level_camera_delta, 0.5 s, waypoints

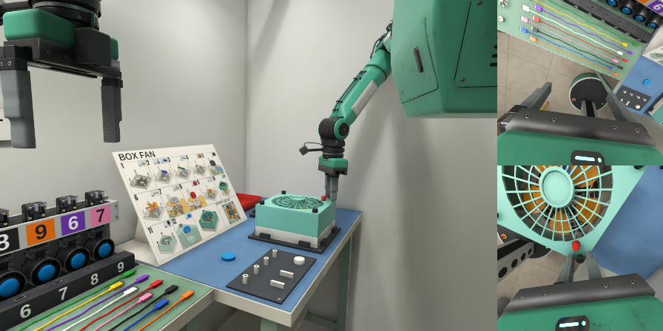R 263 217 945, 0 100 -1, -17 1 99, 24. L -204 13 359, 0 100 0, 30 0 96, 110. Base. Camera 336, 0 13 99, 100 -1 0

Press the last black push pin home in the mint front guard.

R500482500500500500500 L500500500500500500500 B500500500
